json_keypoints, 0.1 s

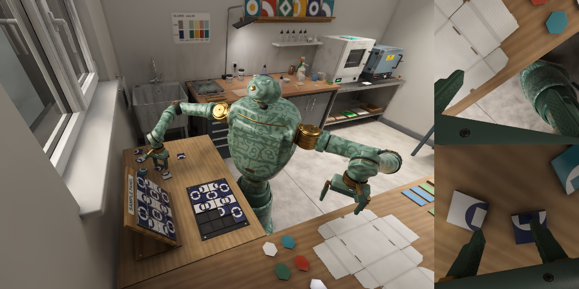R 405 -471 41, 0 0 -100, 16 -99 0, 61. L 345 425 230, 0 0 -100, 0 -100 0, 110. Base. Camera 993 249 847, -70 -40 -59, -51 86 2
{"right": {"points": [405.2, -471.4, 161.4, 398.9, -431.1, 41.6, 412.1, -510.8, 41.3]}, "left": {"points": [345.7, 424.5, 349.6, 345.1, 359.8, 229.5, 345.6, 489.8, 229.8]}, "base": [0.0, 0.0, 0.000]}

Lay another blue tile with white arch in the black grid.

{"right": {"points": [396.0, -502.2, 152.7, 392.5, -461.9, 32.7, 399.4, -542.4, 32.6]}, "left": {"points": [346.0, 424.6, 349.4, 345.4, 360.0, 229.2, 345.9, 490.0, 229.6]}, "base": [0.2, -0.1, 0.000]}
